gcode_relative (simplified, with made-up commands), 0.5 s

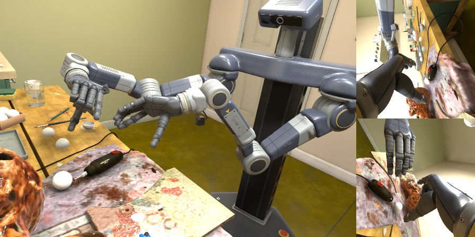R 687 -262 922, 58 47 -67, -7 85 53, 72, tips 15 -12 123, 15 105 124, 7 43 74, -10 40 66, -21 39 59. L 591 -178 889, 85 -1 -53, -7 99 -14, 96, tips 15 13 123, 21 -104 125, 4 -106 126, -13 -107 122, -28 -102 103. Camera 991 232 1175, -76 -53 -38, -60 79 10

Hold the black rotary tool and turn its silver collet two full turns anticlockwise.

T1 G91 G1 X-0.1 Y-0.4 Z-0.4 A0.0 B0.0 C0.0 S71.3
T2 G91 G1 X-12.4 Y10.9 Z10.1
